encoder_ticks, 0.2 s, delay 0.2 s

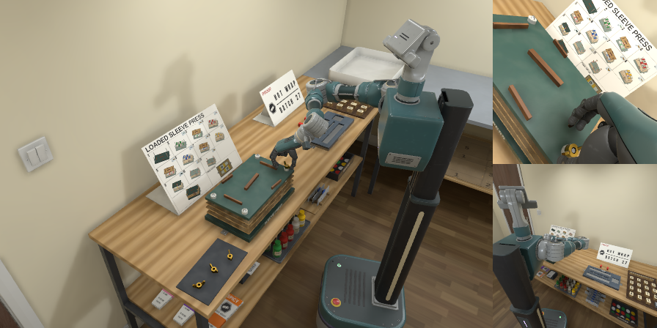R joints 72 28 -86 127 -143 99 -88, 437 22 146, 0 0 -100, 100 1 0, 44, tips 16 14 125, 24 73 125, 6 74 125, -10 40 66, -21 40 59. Torso joints 709. Base. Camera 275 1189 1062, 21 -76 -61, -97 -26 0
2869,2372,1066,3498,425,3173,1047,44,16,14,125,24,73,125,6,74,125,-10,40,66,-21,40,59,709,0,0,2048

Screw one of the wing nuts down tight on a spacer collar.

2879,2431,1060,3538,435,3088,957,4,17,47,118,23,59,122,6,58,121,-10,40,63,-21,40,57,709,0,0,2048
